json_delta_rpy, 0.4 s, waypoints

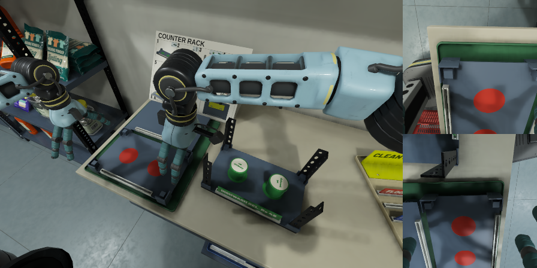R 379 123 1054, 0 7 -100, -98 21 2, 112, tips 19 -92 115, 19 68 127, -19 58 132, -19 -66 128. L 421 455 985, -3 -9 -100, 98 -19 -1, 112, tips 19 91 115, 19 -92 115, -19 -77 126, -19 77 126. Base. Head 12 49. Camera 129 20 1438, 64 14 -76, 21 -98 0

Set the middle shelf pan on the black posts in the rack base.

{"right": {"position": {"x": 3.9, "y": 12.1, "z": -94.7}, "rotation": {"roll": 1.4, "pitch": -0.9, "yaw": 0.4}, "thumb": {"thumb_x": 0.0, "thumb_y": -0.8, "thumb_z": -0.7}, "index": {"index_x": 0.0, "index_y": 7.0, "index_z": -2.8}, "middle": {"middle_x": 0.0, "middle_y": 3.2, "middle_z": -1.0}, "ring": {"ring_x": 0.0, "ring_y": -4.6, "ring_z": -1.2}}, "left": {"position": {"x": 44.9, "y": 27.6, "z": -35.4}, "rotation": {"roll": 0.5, "pitch": -0.3, "yaw": -0.5}, "thumb": {"thumb_x": 0.0, "thumb_y": 0.2, "thumb_z": -0.1}, "index": {"index_x": 0.0, "index_y": -0.2, "index_z": -0.2}, "middle": {"middle_x": 0.0, "middle_y": -0.3, "middle_z": -0.2}, "ring": {"ring_x": 0.0, "ring_y": 0.3, "ring_z": -0.2}}, "base": {"forward": -0.7, "left": 1.1, "turn_left": 0.0}, "head": {"pan": -0.1, "tilt": 0.0}}
